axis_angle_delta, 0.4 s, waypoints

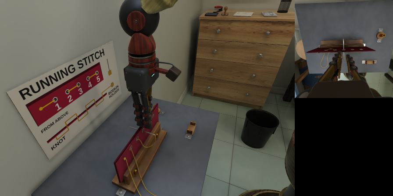R 614 277 168, 1 1 -100, 11 -99 0, 16. Camera 394 588 506, 46 -68 -57, -85 -53 -6

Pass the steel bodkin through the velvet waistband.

position: 5.1 0.5 -1.1; rotation: -0.43 0.64 -0.63 0.8
